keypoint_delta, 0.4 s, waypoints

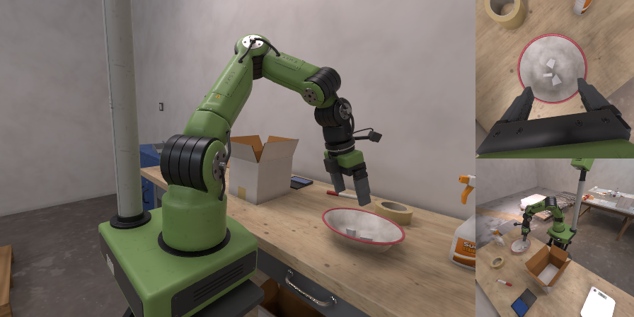R 310 211 587, 36 93 5, 20 -2 -98, 86. Camera 361, 1 21 98, 100 -4 0

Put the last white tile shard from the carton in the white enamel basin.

R478484510519491511487506492
